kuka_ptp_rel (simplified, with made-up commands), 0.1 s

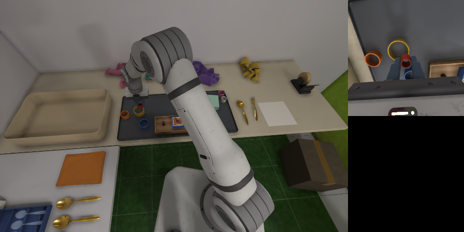R joints -46 48 89 0 43 32, 480 438 886, 1 0 -100, 26 -97 0, 23. Torso joints 540. Camera -7 163 1559, 55 10 -83, 18 -98 0

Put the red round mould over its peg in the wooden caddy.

PTP_REL {A1 0.81, A2 -2.39, A3 4.96, A4 -0.01, A5 -2.58, A6 -0.79}
GRIP(12.9)
